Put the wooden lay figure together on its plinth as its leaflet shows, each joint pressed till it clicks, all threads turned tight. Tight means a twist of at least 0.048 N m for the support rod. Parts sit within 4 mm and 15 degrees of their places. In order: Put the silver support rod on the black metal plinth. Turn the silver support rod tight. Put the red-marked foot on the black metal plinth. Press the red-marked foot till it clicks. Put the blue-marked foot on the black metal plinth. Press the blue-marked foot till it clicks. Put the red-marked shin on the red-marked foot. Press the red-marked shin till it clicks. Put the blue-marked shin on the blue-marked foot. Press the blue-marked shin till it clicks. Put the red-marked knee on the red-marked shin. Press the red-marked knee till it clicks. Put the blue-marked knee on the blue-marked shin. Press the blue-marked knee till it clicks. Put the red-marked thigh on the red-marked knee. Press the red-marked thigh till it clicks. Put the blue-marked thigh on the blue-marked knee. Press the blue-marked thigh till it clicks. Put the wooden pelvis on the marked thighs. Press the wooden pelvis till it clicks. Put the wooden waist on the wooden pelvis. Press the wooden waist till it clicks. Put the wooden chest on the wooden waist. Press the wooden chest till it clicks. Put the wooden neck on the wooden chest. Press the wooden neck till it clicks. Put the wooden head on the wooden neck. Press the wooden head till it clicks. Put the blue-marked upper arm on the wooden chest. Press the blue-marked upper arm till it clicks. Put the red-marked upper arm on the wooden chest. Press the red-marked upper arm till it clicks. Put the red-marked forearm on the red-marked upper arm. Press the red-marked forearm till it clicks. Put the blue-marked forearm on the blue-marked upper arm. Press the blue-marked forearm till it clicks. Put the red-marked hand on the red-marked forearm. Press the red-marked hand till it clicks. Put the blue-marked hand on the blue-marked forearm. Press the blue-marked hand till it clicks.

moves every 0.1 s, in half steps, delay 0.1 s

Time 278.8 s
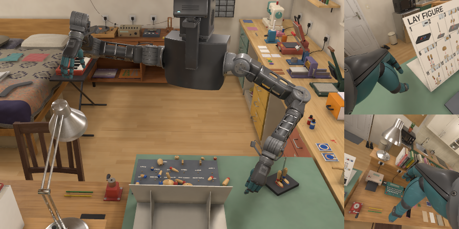C531 R391642580500600500471500404096t515488623i521606624m504606625r487607622e387649674 L579757514461592511529501596018t515477625i515430626m506456574r490460566e654692604

L498506499500502504500
hold
hold
hold
B497499500
B485496501
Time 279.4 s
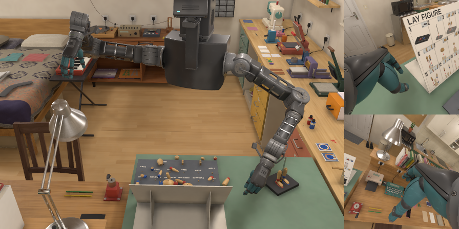C531 R391642580500600500471500404096t515488623i521606624m504606625r487607622e387649674 L579757513460591512530501595018t515477625i515430626m506456574r490460566e654693605

B470492501
B457488501
B453487501
L499500502 B458489502
B472493501
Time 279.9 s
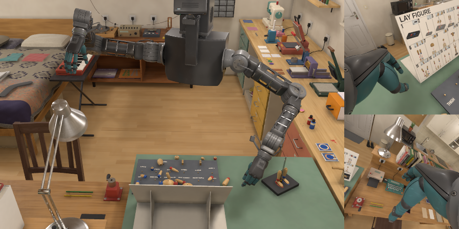C531 R392642597500600501471500404096t515488623i521606624m504606625r487607622e388649693 L580757532460591512530501595018t515477625i515430626m506456574r490460566e655693625

L499498497500500500500
Le500492496
hold
hold
hold
